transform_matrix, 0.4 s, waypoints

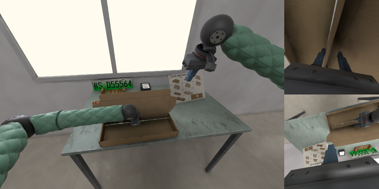R 573 -303 1327, 34 0 -94, -2 100 -1, 0. L 682 -61 967, 48 -28 -83, 87 2 50, 41. Base. Camera 151 -16 1537, 83 -11 -55, -14 -99 0
right matrix: -0.939 -0.023 0.342 0.573 -0.025 1.000 -0.001 -0.303 -0.342 -0.009 -0.940 1.327; gripper: 0.000
left matrix: 0.125 0.869 0.479 0.682 0.959 0.017 -0.282 -0.061 -0.253 0.495 -0.831 0.967; gripper: 0.041
base: 0.000 0.000 0.000

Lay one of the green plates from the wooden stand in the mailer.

right matrix: -0.939 -0.023 0.343 0.573 -0.025 1.000 -0.001 -0.302 -0.342 -0.010 -0.940 1.327
left matrix: 0.067 0.954 0.291 0.668 0.958 0.020 -0.285 -0.056 -0.278 0.298 -0.913 0.936; gripper: 0.067
